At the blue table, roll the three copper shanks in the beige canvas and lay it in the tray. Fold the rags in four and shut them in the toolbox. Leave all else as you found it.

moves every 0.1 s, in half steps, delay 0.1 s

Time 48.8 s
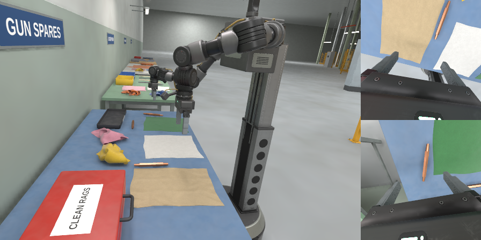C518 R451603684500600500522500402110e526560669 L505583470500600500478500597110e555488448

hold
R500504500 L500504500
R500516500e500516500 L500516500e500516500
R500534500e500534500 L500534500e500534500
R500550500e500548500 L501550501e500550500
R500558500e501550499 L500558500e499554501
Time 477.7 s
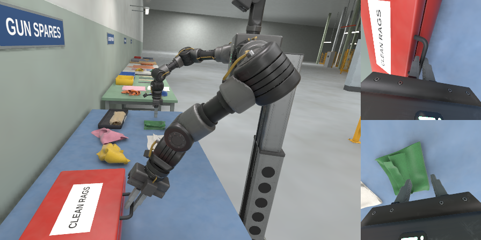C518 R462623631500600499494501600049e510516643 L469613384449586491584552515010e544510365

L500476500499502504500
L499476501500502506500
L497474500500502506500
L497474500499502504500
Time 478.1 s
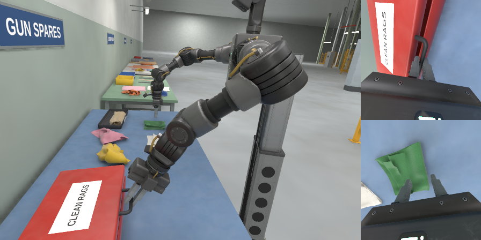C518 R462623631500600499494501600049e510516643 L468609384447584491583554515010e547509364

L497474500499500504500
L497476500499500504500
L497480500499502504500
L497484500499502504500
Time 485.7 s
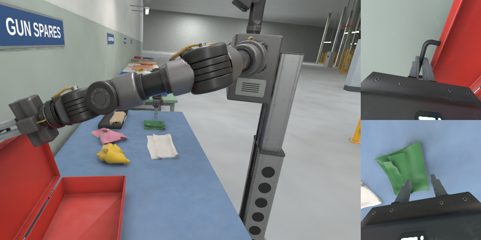C518 R462623631500600499494501600049e510516643 L390558371408535484535594506010e513511377

L489502497
L489504497502498504500
L489504497
L489504497
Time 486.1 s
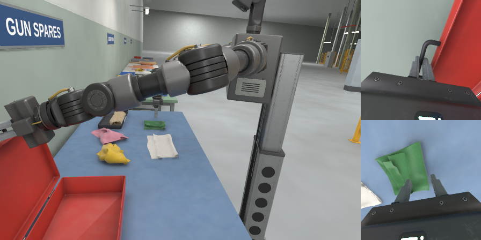C518 R462623631500600499494501600049e510516643 L387559370407533484533594505010e511513379

L489504497501498501500
L500498500
L503498500
hold
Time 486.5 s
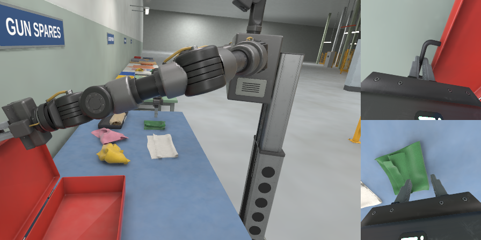C518 R462623631500600499494501600049e510516643 L387559370407533483532594505010e511513379

hold
hold
hold
L500500500501500499516
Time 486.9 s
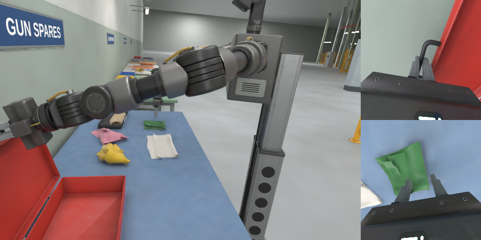C518 R462623631500600499494501600049e510516643 L387559370407533483532594505010e511513379

hold
hold
L500500500501500501500
hold
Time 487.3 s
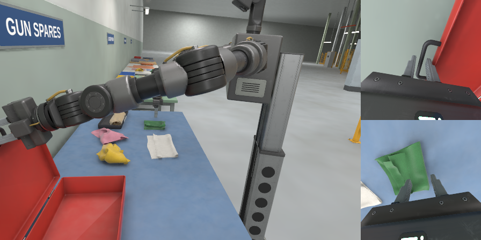C518 R462623631500600499494501600049e510516643 L387559370407533483533594506026e510513379

hold
hold
L511496503
L526492505
L541484506
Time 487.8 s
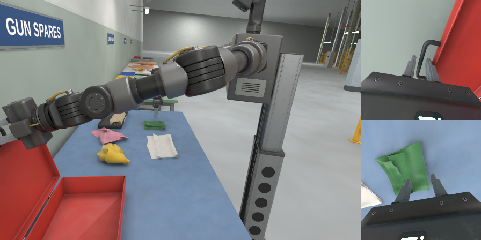C518 R462623631500600499494501600049e510516643 L389558370407533483533594506026e513512378

L547482509
L543484508
L531490505
L516494504
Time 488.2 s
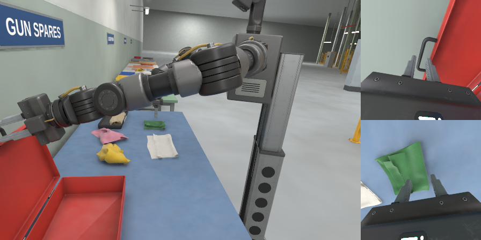C518 R462623631500600499494501600049e510516643 L397555372407533483532594506026e520510373

hold
hold
hold
hold
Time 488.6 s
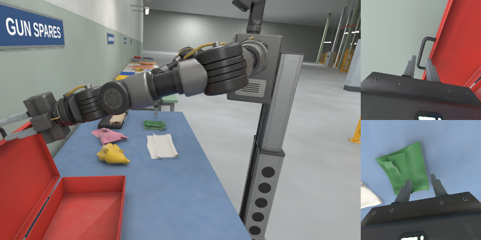C518 R462623631500600499494501600049e510516643 L397555372407533484532594506026e521510373

hold
hold
L499500499
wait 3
L526502511501500493500
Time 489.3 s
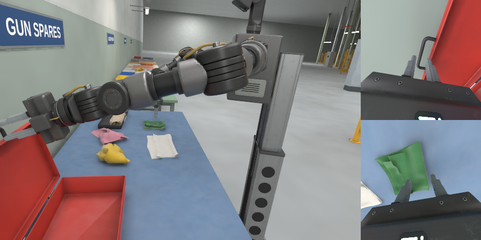C518 R462623631500600499494501600049e510516643 L397555372407533484533594506026e521510373

R500502497 L551506524502500483503
R500504497497500500500 L582510542505500474500
R501504496 L600514554505500469505
R503506497497498500500 L610522564506500464500
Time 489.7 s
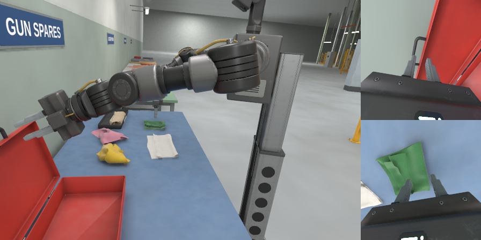C518 R462623630500600498494502600049e510516643 L413557380414549485548587509031e530508369

R501508496497498500500 L608524567506502464500
R500510497496498499500 L603528568508502463500
R497510497496500499497 L601530568506500462504
R500510497497500500500 L598532571506500462500
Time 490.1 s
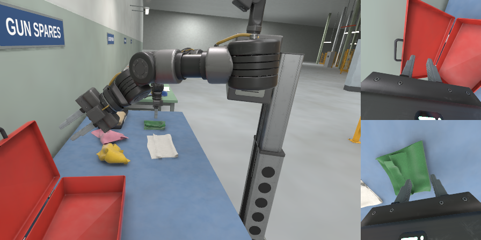C518 R462625630501600496493504600046e510518643 L433563393428568488567573512035e535506367

R501512499 L594532573506500464500
R500512500499500501500 L591534573505500466500
R500512500 L588538573505500466503
R500514500 L585542579505500469500e449492518
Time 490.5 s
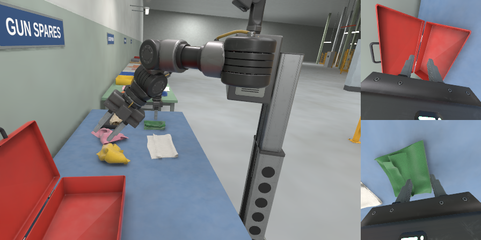C518 R462627630500600495493505600046e510519642 L451569407445583490582556514038e531505369

R500516500 L582546582505500469500e440492523
R500516500 L578550583505500469500e433496530
R500516500 L575554586506500467504e426496537
R499518501e501506493 L574558590506500467500e418486546
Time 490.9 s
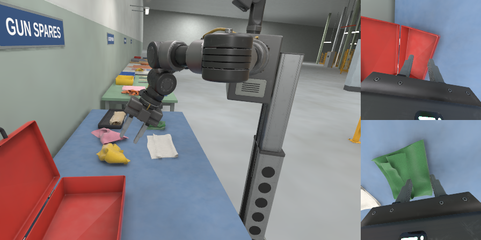C518 R462631630500600495493505600046e510522641 L466579423462592493591539516042e519504374

R500520500e497516492 L573560595505500469500e408476559
R501522501 L569564593505500469500e400478570
R500520500 L563560591505500472500e405488576
R499518501 L551552577504500476500
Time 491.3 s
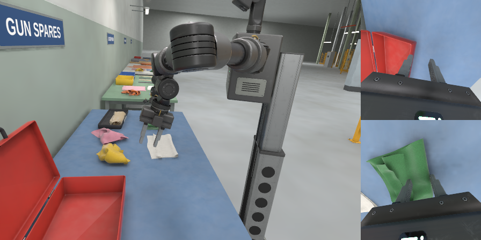C518 R462635630500600495493505600046e510524640 L479591441480598496597520517042e500500386

R501514499 L537538554504500482503
L519518529
L507508510
R501500499
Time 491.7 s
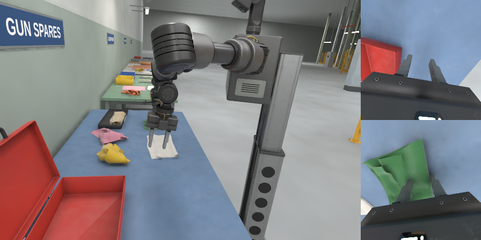C518 R462636630500600495493505600046e510526639 L482595446486599497598514517045e493502393

hold
hold
hold
hold
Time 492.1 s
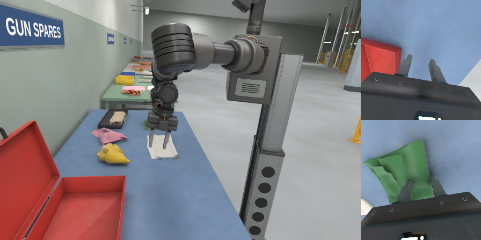C518 R462636630500600495493505600046e510526639 L482595446486599498598514517045e494502393

hold
hold
R500502500
R500504500
R500506500
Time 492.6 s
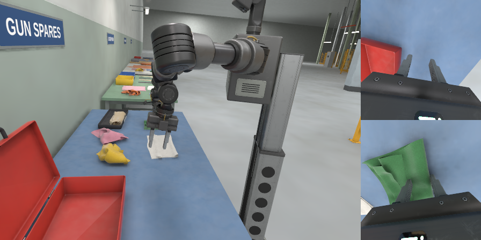C518 R462636630500600495493505600046e510527639 L482595446486599498598514517045e494502393

R500504500
R501504499
R501504499500500500492
hold
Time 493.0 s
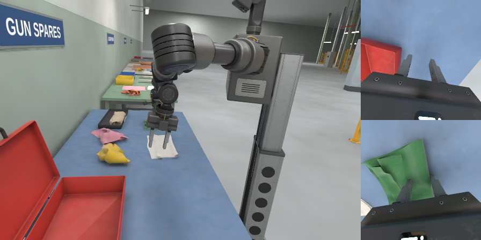C518 R462637630500600495493505600046e510527639 L482595446486599498598514517045e494502393

R500506500500500500492
hold
R501504501501500499494
hold
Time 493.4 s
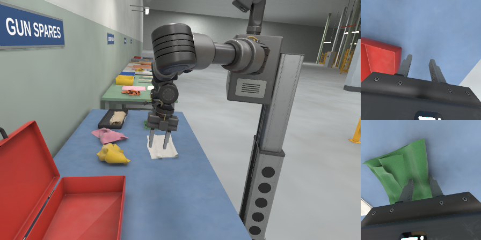C518 R462637629500600495493505600033e510527639 L482595446486599498598514517045e494502393

R500506503501500499494
hold
R502504504500500500494
hold
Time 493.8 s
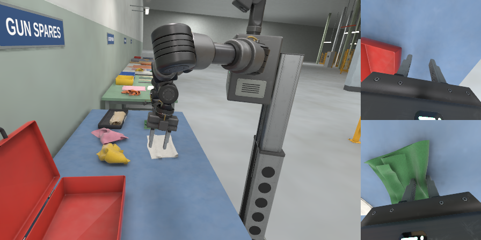C518 R462637629500600494493506600021e509527638 L482595446486599498598514517045e494502393

R502506504500500500494
hold
R501506501501500499493
hold
